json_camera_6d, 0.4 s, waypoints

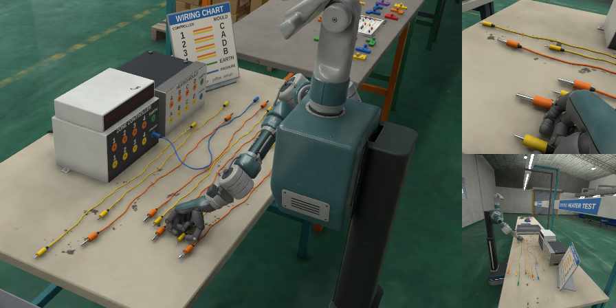R -136 232 1694, -27 96 9, -89 -28 36, 11, tips 17 29 107, 18 66 108, 6 43 74, -10 40 66, -22 39 59. Base. Camera 1948, 7 -85 -53
{"arm": {"position": [-0.136, 0.232, 1.694], "rotation": [-0.370, -0.016, -0.929, -0.890, -0.281, 0.360], "gripper": 0.011, "thumb": [0.017, 0.029, 0.107], "index": [0.018, 0.066, 0.108], "middle": [0.006, 0.043, 0.074], "ring": [-0.010, 0.040, 0.066], "little": [-0.022, 0.039, 0.059]}, "base": [0.000, 0.000, 0.000]}

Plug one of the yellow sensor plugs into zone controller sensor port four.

{"arm": {"position": [-0.135, 0.233, 1.695], "rotation": [-0.371, -0.017, -0.928, -0.889, -0.282, 0.361], "gripper": 0.011, "thumb": [0.017, 0.029, 0.106], "index": [0.017, 0.066, 0.107], "middle": [0.006, 0.044, 0.074], "ring": [-0.010, 0.040, 0.066], "little": [-0.021, 0.040, 0.059]}, "base": [0.000, 0.000, 0.000]}
